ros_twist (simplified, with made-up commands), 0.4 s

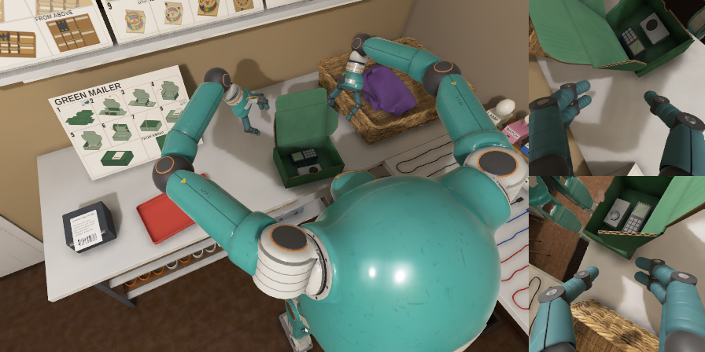R 525 -221 151, -41 38 -83, 85 48 -20, 51, tips 0 -35 146, 12 34 146, -12 33 146. L 562 76 196, 3 -55 -84, -75 54 -38, 76, tips 0 48 145, 12 -45 147, -12 -45 147. Base. Camera -119 346 936, 52 -22 -83, -37 -93 2

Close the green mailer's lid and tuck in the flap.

right_twist: {linear: {x: 0.000, y: -0.001, z: 0.000}, angular: {x: 0.00, y: 0.01, z: 0.01}}
right_gripper: {position: 0.051}
right_thumb: {thumb_x: 0.000, thumb_y: 0.000, thumb_z: 0.000}
right_index: {index_x: 0.000, index_y: 0.000, index_z: 0.000}
right_middle: {middle_x: 0.000, middle_y: 0.000, middle_z: 0.000}
left_twist: {linear: {x: 0.017, y: -0.012, z: -0.004}, angular: {x: 0.02, y: 0.03, z: 0.02}}
left_gripper: {position: 0.075}
left_thumb: {thumb_x: 0.000, thumb_y: 0.011, thumb_z: 0.000}
left_index: {index_x: 0.000, index_y: -0.013, index_z: 0.000}
left_middle: {middle_x: 0.000, middle_y: -0.013, middle_z: 0.000}
cmd_vel: {linear: {x: 0.000, y: 0.000}, angular: {z: 0.000}}
